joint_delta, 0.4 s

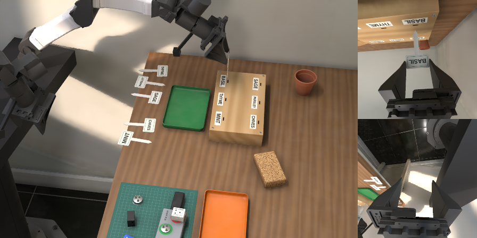R joints 52 4 106 52 83 -32, 264 -42 102, 9 32 -94, -99 9 -6, 75. L joints -7 53 40 29 92 2, 717 391 155, 84 15 -52, -18 98 -2, 59. Camera 1033 -1029 1299, -22 68 -70, 95 32 0

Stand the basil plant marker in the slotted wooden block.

L499504502494499500496
